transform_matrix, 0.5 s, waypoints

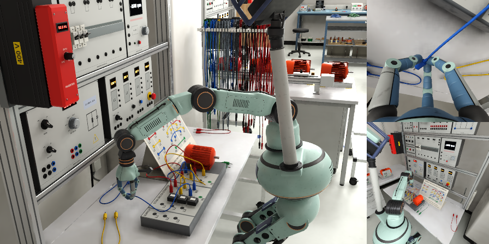R 499 432 53, 0 0 -100, 16 99 0, 6, tips 0 -22 146, 5 1 147, -6 2 148. Base. Camera -184 1589 881, 33 -87 -36, -94 -34 -3
matrix: -0.988 0.156 0.001 0.499 0.156 0.988 0.001 0.432 0.000 0.001 -1.000 0.053; gripper: 0.006; thumb: 0.000 -0.022 0.146; index: 0.005 0.001 0.147; middle: -0.006 0.002 0.148
base: 0.000 0.000 0.000

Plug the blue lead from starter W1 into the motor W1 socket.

matrix: -0.934 0.357 0.007 0.495 0.353 0.923 0.153 0.428 0.048 0.145 -0.988 0.089; gripper: 0.011; thumb: 0.000 -0.010 0.141; index: -0.014 -0.008 0.135; middle: 0.015 -0.008 0.134
